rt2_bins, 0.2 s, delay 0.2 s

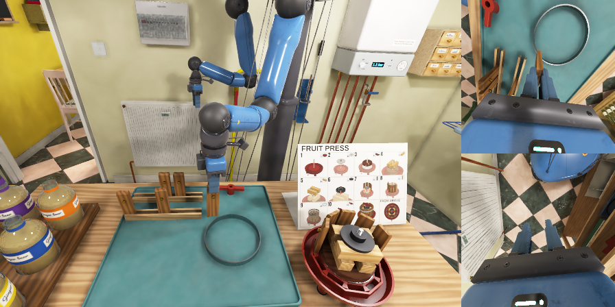R 285 -267 184, 0 0 -100, 0 100 0, 30. L 451 462 189, 1 -2 -100, 18 98 -2, 11. Base. Camera 625 925 617, -37 -76 -53, -91 41 5

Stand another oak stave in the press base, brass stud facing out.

0 128 128 128 128 128 128 174 113 165 134 128 126 145 255 128 128 128
